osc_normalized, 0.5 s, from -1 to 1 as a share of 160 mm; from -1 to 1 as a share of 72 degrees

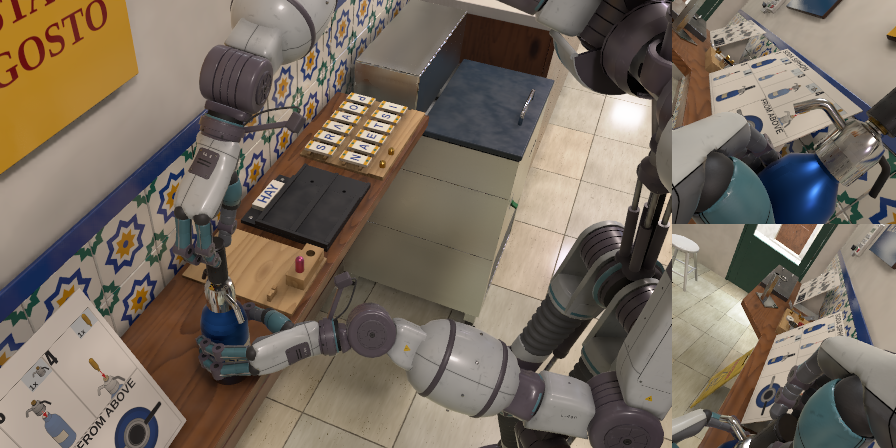R 741 78 306, 0 0 -100, 61 79 0, 22, tips 22 34 153, 34 76 155, 9 77 155. L 743 76 110, 75 -63 -20, -64 -77 -1, 69, tips 22 -12 153, 30 -101 154, 6 -102 154. Base. Camera 700 829 1021, -14 -73 -67, -99 16 3

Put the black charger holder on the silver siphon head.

[-0.001, -0.003, -0.001, -0.003, -0.009, -0.428, 0.88, 0.000, 0.000, 0.000, 0.000, 0.000, 0.000, 0.000, 0.000, 0.000, 0.000, 0.000, 0.000, 0.000, 0.000, 0.000, 0.09, 0.000, 0.000, 0.000, 0.000, 0.000, 0.000, 0.000, 0.000, 0.000, 0.000, 0.000, 0.000]
